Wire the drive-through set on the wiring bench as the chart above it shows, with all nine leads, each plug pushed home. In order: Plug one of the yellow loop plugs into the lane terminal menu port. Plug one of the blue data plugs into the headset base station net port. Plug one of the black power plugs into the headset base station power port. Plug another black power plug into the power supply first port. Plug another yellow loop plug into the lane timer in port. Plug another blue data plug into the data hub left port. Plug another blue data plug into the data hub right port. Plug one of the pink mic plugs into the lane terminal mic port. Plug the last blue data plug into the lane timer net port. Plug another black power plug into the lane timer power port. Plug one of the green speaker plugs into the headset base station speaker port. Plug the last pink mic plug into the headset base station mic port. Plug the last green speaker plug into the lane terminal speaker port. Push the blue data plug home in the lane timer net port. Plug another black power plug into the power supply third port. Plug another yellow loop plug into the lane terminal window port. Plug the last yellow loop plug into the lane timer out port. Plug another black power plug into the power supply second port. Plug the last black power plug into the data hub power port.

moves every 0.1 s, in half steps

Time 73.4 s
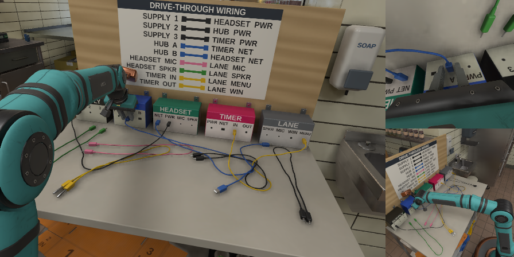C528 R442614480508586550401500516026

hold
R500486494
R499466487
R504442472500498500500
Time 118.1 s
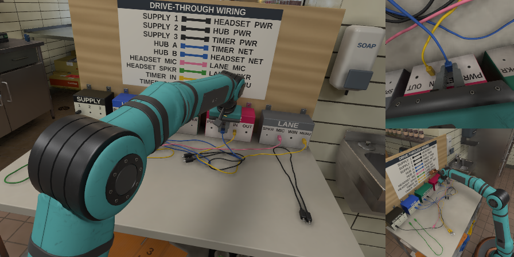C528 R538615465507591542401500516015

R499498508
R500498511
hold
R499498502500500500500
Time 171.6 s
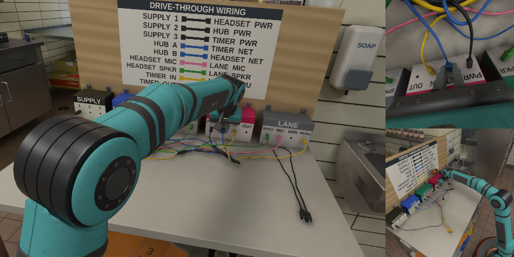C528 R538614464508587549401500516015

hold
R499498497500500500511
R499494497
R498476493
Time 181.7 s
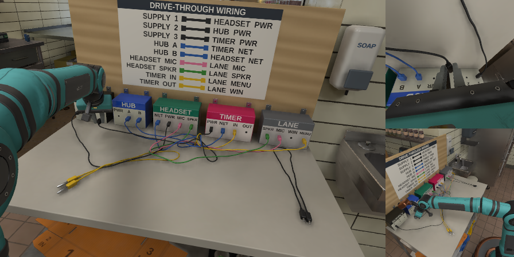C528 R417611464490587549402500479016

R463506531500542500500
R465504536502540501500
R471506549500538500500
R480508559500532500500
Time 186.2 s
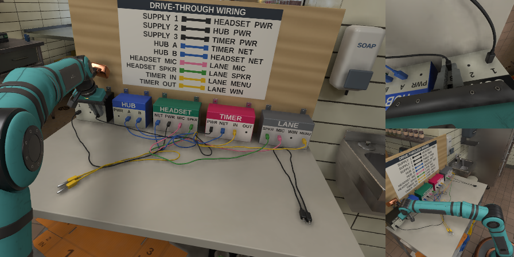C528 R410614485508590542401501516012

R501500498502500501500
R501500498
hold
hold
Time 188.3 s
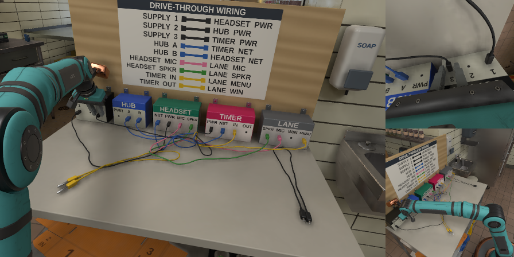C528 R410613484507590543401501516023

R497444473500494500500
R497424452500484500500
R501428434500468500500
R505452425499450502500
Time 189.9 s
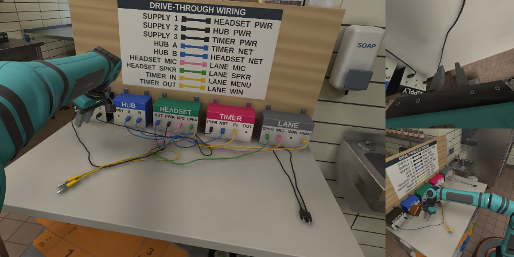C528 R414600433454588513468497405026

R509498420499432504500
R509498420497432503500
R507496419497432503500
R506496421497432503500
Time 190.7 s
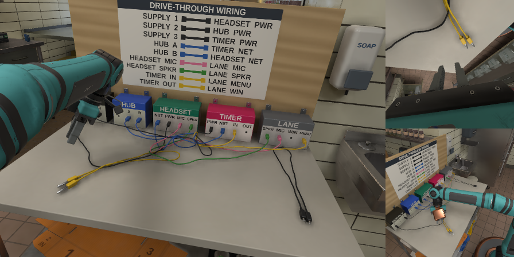C528 R417600405457586472551498414026

R509520424497434503500
R509534426497436501500
R508544434497444501500
R506544451498456499500
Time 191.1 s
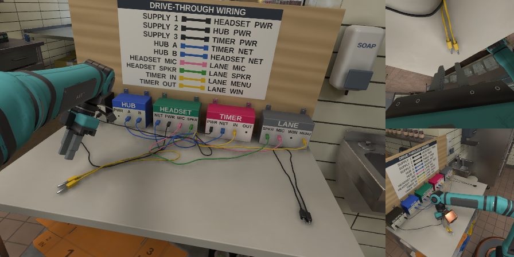C528 R418606392469585458580499439026

R506534468496472499500
R504518484
hold
hold
hold
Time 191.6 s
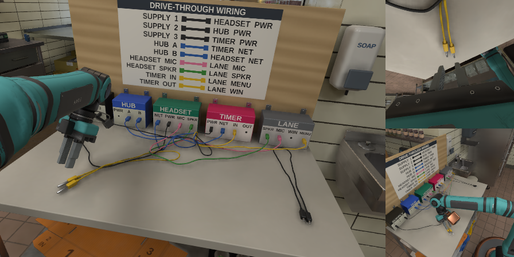C528 R419610390474585454585498447026

hold
R497518497503506499500
R495538496504512500500
R496550494506518500500
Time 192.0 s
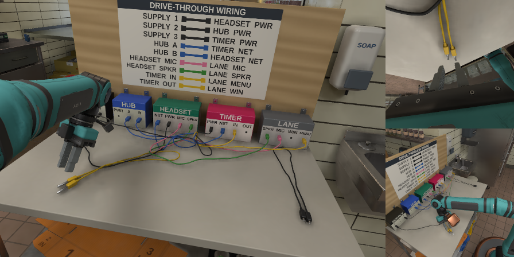C528 R418614389472586457582498443026

R495550496506518500500
R497540497
R499530497502506501500
hold
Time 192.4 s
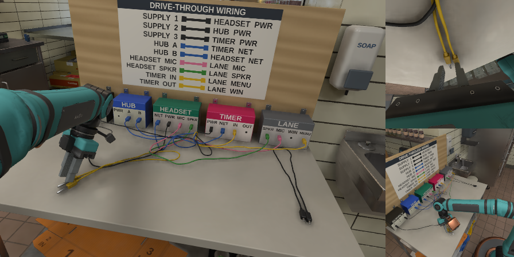C528 R418621389469586460578499437026

R501504498500502500530
hold
hold
hold
hold
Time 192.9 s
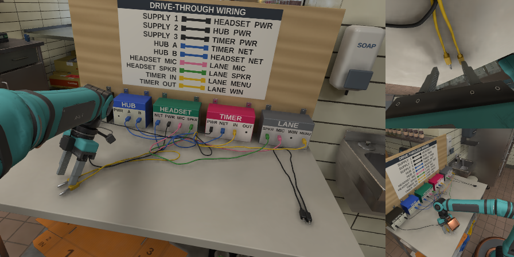C528 R418621389469586460577499437055

R503488499
R505474504
R511470511
R514476518
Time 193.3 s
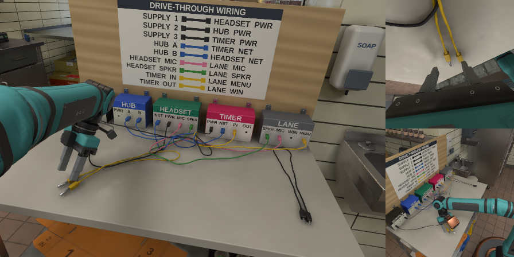C528 R419618390469586461577499437056

R514486514
hold
hold
R499498497
hold
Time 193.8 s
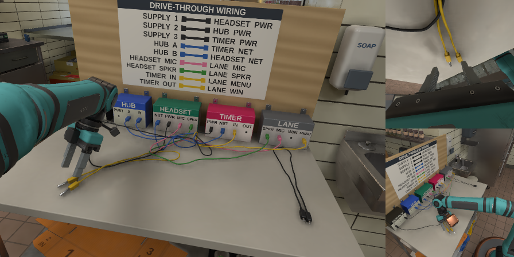C528 R420617392468586461577499437056

hold
hold
R501490498500500500484
R500482500502498501471
R500478500
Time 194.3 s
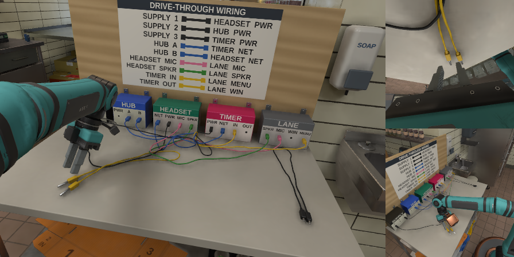C528 R420615392469586461578500437027

R499480497
R499486497
hold
hold
hold
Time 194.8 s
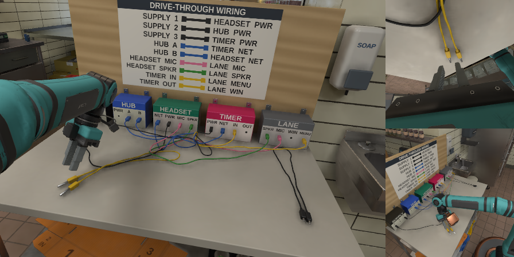C528 R420613392469586461578500437027

R501510498501502498492
R500524500
R500540500
R500548500
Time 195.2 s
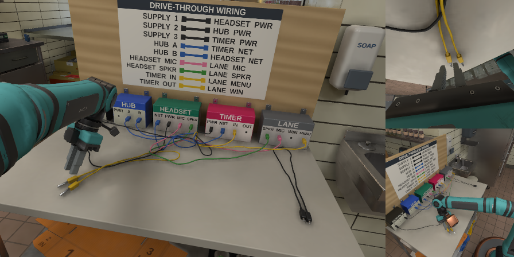C528 R420618392469587461577499437019

R500544500
R500534500
R501520498
R501506498502502501481
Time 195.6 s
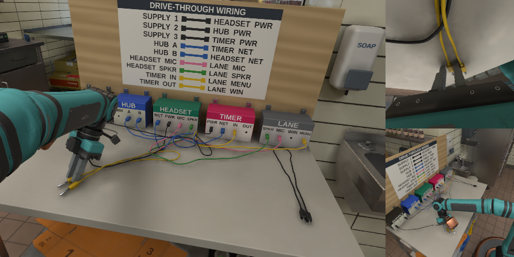C528 R420624393469587461577499437018

R501498498
R501498496
hold
hold
hold
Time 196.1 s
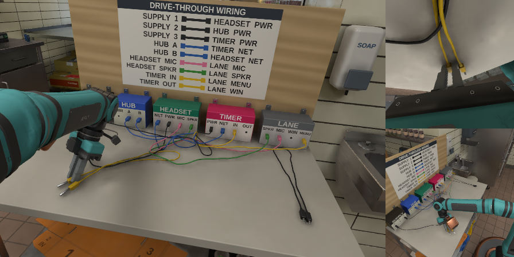C528 R420624392468587462577500436012

R501478498500502500500
R503454499500504500500
R506420500500510500500
R513398500500514500500
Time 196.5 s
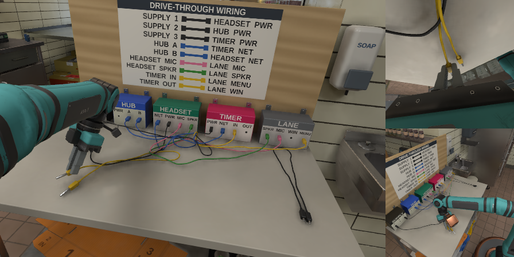C528 R421615393467587463574500433012

R522384504500522500500
R535380504500528500500
R553386507500536500500
R569396511500542500500
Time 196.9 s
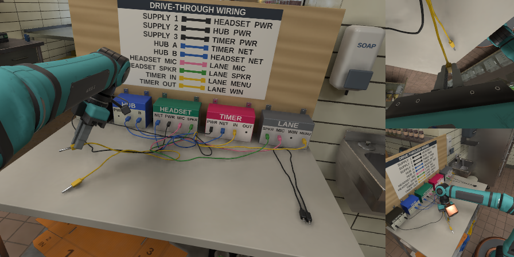C528 R428594394461587470560500420012

R584412515500548500500
R597424515500552500500
R605432516502556501500
R609436517502556501500
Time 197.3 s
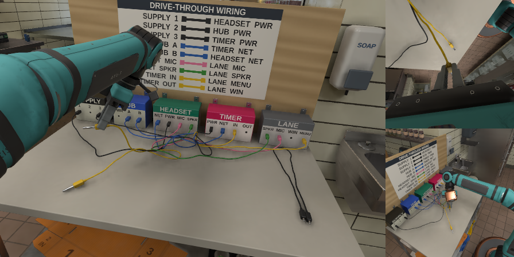C528 R446580397452587485531500405012

R611438518500558500500
R611440518501558498500
R613440519501558498500
R613442517503558499500
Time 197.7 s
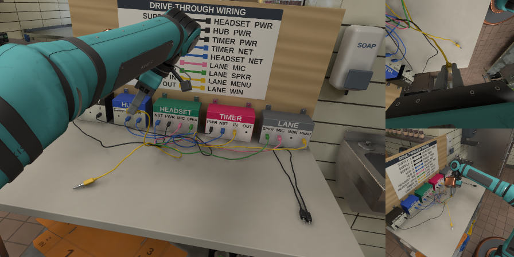C528 R467569401450587503494500400012

R617448518501556498500
R620456517501556498500
R622464516501554498500
R625470515503552499500
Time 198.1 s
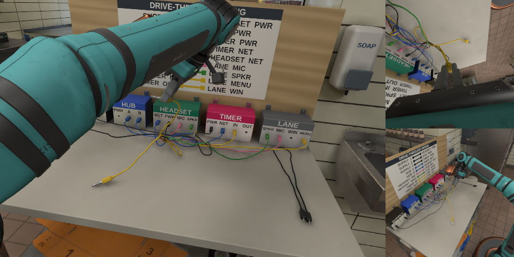C528 R489562404454587520460500408012

R627478516501552498500
R628482516501550498500
R629484514501550498500
R629486514501550498500
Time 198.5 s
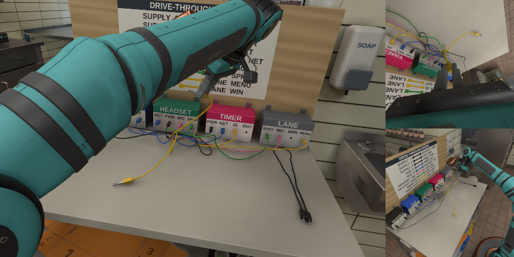C528 R513559408462586533434500425012

R631486515501550498500
R631486515501550498500
R631486515501548498500
R629486514501548498500
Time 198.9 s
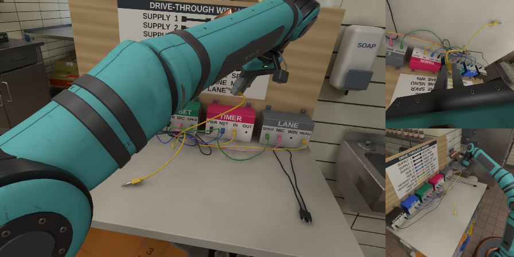C528 R537556411474586543414499449012

R627486514501548498500
R619486513501546498500
R595488510501536498500
R566492506501526498500
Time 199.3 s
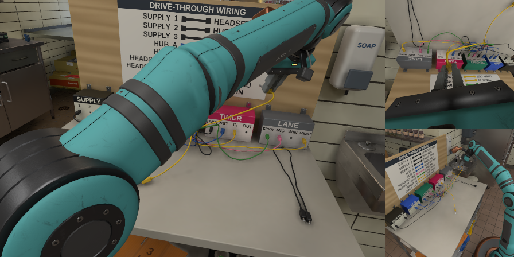C528 R557555413486586548404499474012

R535494503501514498500
hold
hold
R497496497501500498500
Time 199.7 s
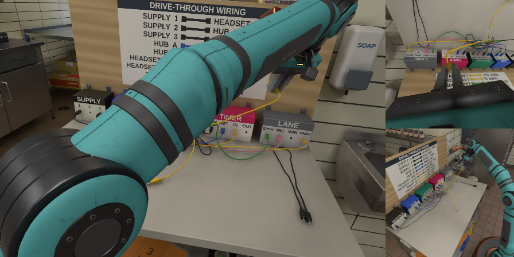C528 R561554414489586549402500478012

hold
hold
hold
hold
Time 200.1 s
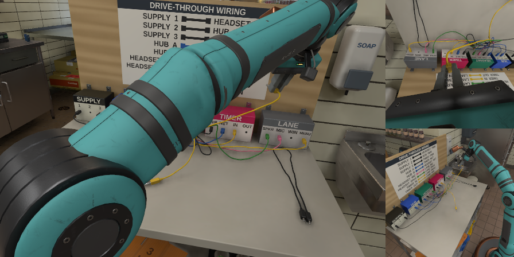C528 R560554413489586549402500478012

hold
R496496499
hold
hold
hold
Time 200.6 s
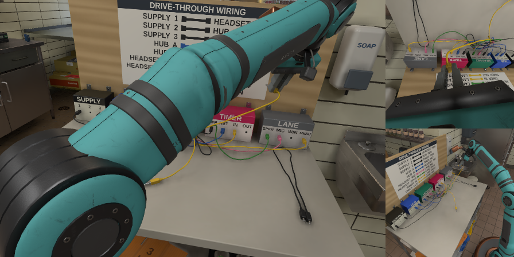C528 R560554414489586549402500478012

R516506504500504500500
R535518509500510500500
R564536518500516500500
R583546525500520500500
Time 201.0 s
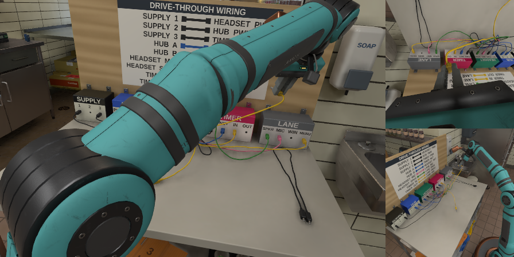C528 R566558416491586550401500483012

R594554529500524500500
R598556530501524498500
R595560532499524497500
R592562535499524497500
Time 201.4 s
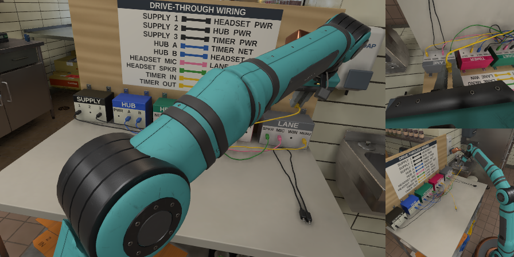C528 R584568421499587550400500498012

R581570541501522498500
R568578547501518498500
R548584554501514498500
R534588558501512498500
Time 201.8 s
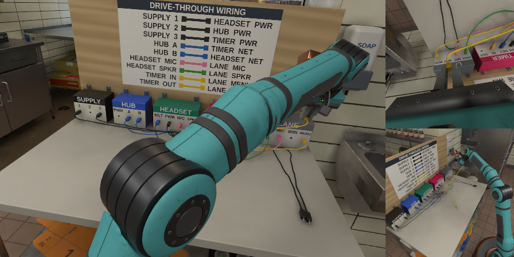C528 R597583430505587550400500510012

R523594558501510498500
R516598553500508500500
R511600545
R506598534
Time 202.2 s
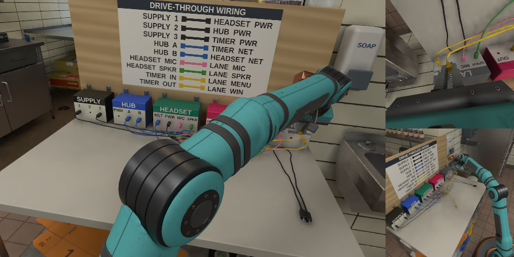C528 R601601441508587549401500515012

R503582520501502498500
R500560511
R499530502
R498510499
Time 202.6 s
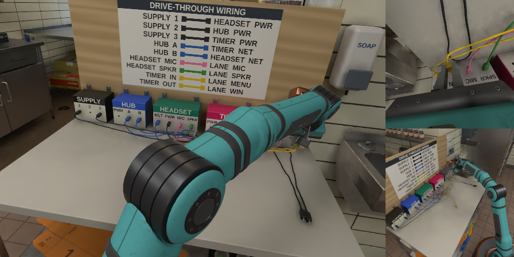C528 R602614444509587549401501516012

hold
hold
hold
hold
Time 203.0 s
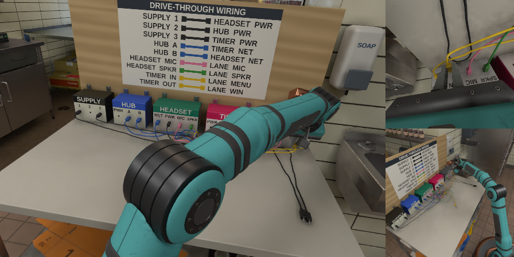C528 R601615444509587549401501516012

hold
hold
hold
R501494498
hold
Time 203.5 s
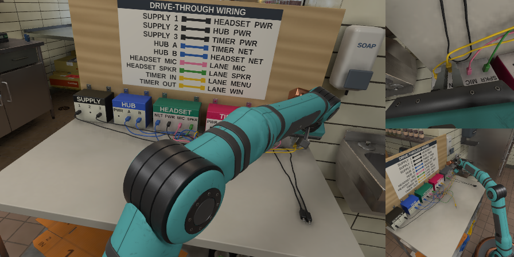C528 R602614444509587549401501516012

R499496497
hold
hold
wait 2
R499496502502500501500
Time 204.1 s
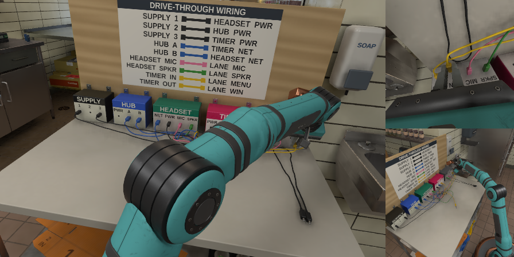C528 R602614444509587549401501516012

R498496506
R498498510
R498498512
R500498511503498499500
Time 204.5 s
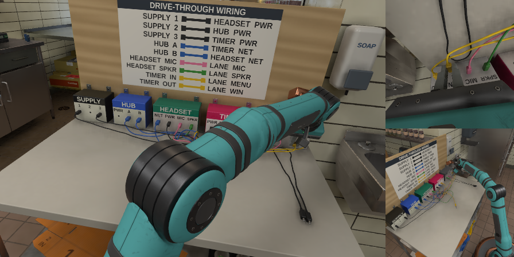C528 R602615446508586550401500516012

R500496511
R502496511
R502496511500500500500
R501496515
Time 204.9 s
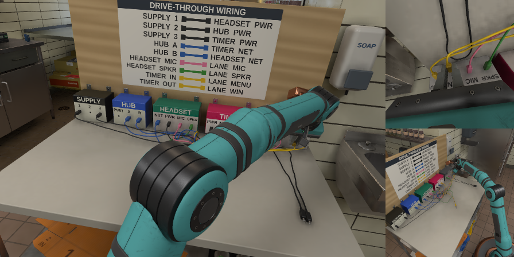C528 R602615448508586550401500515012

R500494513
R500494511
R500494513
R501494513
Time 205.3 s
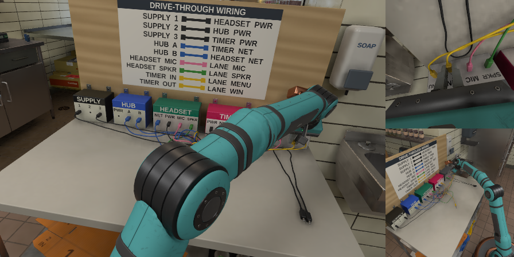C528 R602615450508586550401500516012

R500494513
R500494513
R501494515
R502494518
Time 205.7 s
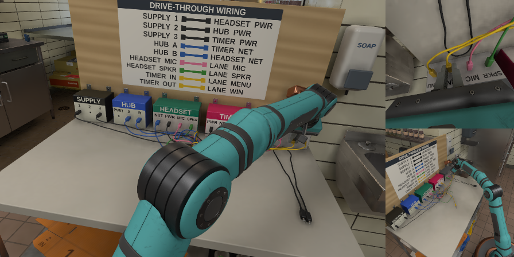C528 R603615452508587549401500516012

R501494520
R502494518
R502494518
R502494518
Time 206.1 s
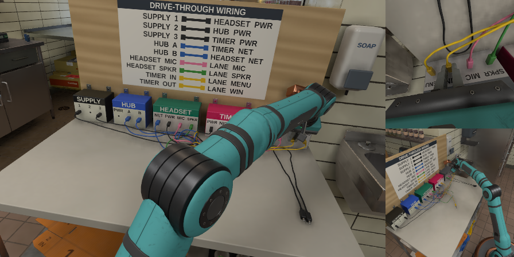C528 R603615454508587549401500516012

R502494522
R498496499503500499500
hold
hold
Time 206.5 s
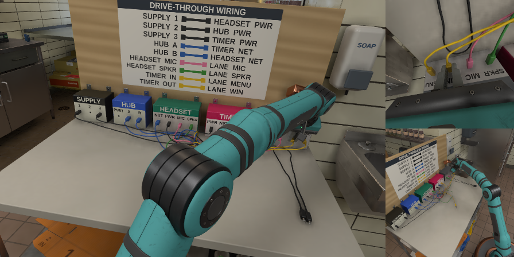C528 R603615454508587549401500516012

hold
hold
hold
R498494499505498498500
R497494497
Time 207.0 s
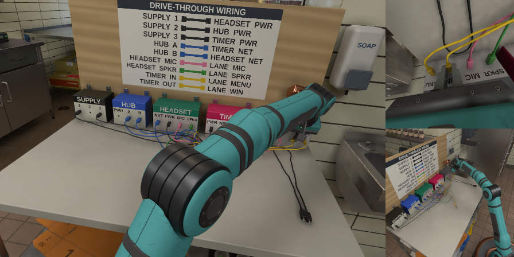C528 R603615454508587549401500516012

R498494495
hold
hold
R498494495502500501511
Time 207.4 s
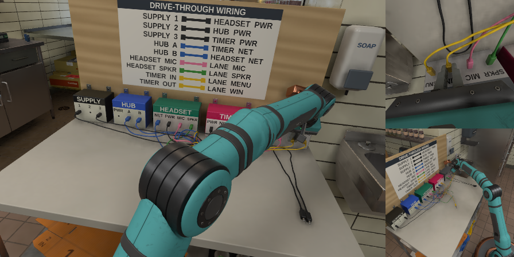C528 R603615454508586550401500516012

hold
hold
hold
R499486497
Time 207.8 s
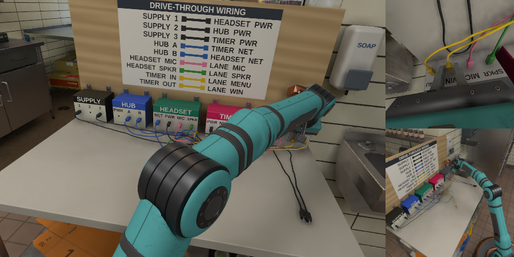C528 R603615453508586551401500516023

R497468490
R494440481500498500500
R490412470
R470408461500486500500
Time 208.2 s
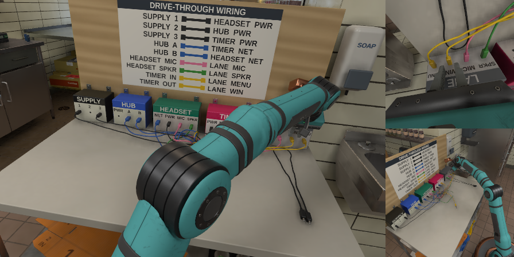C528 R602606451508586551401500515023

R437426453500468500500
R406456448500450500500
R390478446500440500500
R384492446500434500500
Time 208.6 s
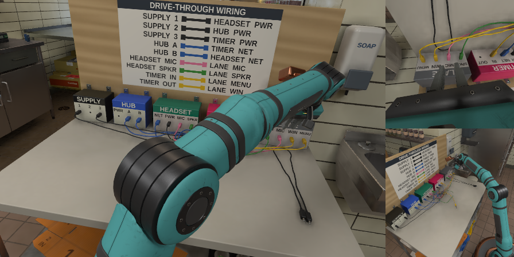C528 R588596442495586551401500489023

R381498447498432499500
R379498446497432501503
R379498446497434501500
R381498447499434502500
